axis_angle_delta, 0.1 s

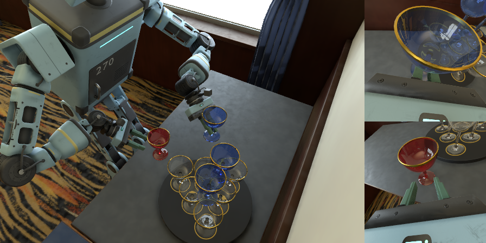R 313 -122 76, 74 39 -55, 46 -89 0, 44. L 549 29 152, 78 -32 -53, -37 -93 1, 12. Base. Camera 798 -585 920, -36 57 -74, 84 54 0

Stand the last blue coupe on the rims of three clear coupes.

right position: 0.0 0.0 0.0
left position: -1.1 -3.6 3.4; rotation: 0.00 0.00 -1.00 1.5; gripper: 0.8
base: 0.0 0.0 0.0
